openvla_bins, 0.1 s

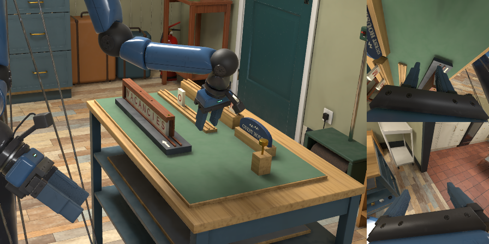R -186 143 943, 78 61 13, 8 11 -99, 94. L 68 2 1582, -18 70 69, -84 26 -48, 40. Base. Camera 720, 4 -92 -38

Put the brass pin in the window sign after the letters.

128 128 128 128 128 128 255 144 128 119 118 122 119 109 128 128 128
